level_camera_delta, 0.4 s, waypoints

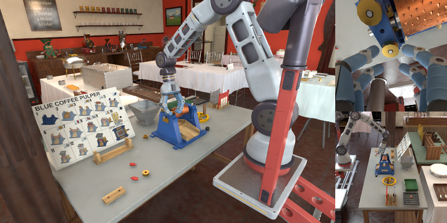R 16 371 897, 11 96 -24, 92 0 40, 36, tips 18 -27 146, 18 26 146, -18 22 146, -18 -22 146. Base. Camera 550, -1 38 92, 100 3 0

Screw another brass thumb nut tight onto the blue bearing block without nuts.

R497482501501497501501t500500500i500501500m500504501r500496501 B500500500
